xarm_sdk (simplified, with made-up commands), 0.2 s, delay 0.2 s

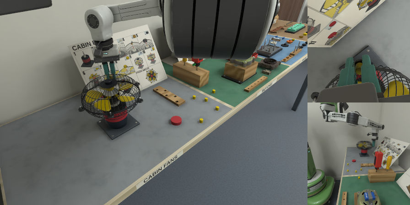R 856 -75 158, 0 0 -100, -50 -87 0, 13. Base. Camera 175 215 531, 65 -48 -59, -63 -78 -7
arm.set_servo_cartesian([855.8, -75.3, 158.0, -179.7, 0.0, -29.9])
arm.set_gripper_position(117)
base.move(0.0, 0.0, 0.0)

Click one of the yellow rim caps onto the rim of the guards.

arm.set_servo_cartesian([855.2, -75.0, 161.3, -179.8, 0.0, -29.8])
arm.set_gripper_position(2)
